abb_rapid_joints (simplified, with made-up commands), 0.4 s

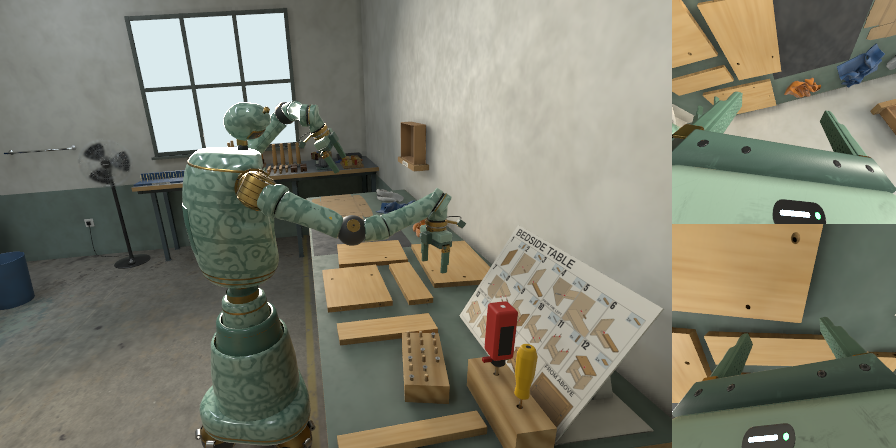R joints 66 33 -25 54 90 -135 -132, 590 -431 895, -4 0 -100, 0 -100 0, 95. L joints 139 9 -93 103 133 -104 86, 432 -33 1197, 50 -2 -87, 56 77 31, 110. Torso joints 300. Base. Camera -95 -1384 1443, 33 89 -32, 93 -36 -7
T_ROB_R: MoveAbsJ [65.8,32.7,-24.9,53.6,90.0,-135.5,-131.6], v10, fine, tool0;
T_ROB_R: g_MoveTo 95.0;
T_ROB_L: MoveAbsJ [139.4,8.8,-92.6,102.8,132.7,-103.6,85.9], v10, fine, tool0;
T_ROB_L: g_MoveTo 110.0;
Set_torso [300.5];
Set_base [0.0,0.0,0.0];

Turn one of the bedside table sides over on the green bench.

T_ROB_R: MoveAbsJ [65.9,32.6,-24.9,53.4,89.8,-135.3,-131.8], v200, fine, tool0;
T_ROB_L: MoveAbsJ [139.3,8.8,-92.6,102.8,132.6,-103.5,85.8], v150, fine, tool0;
Set_base [-6.0,95.3,-7.4];
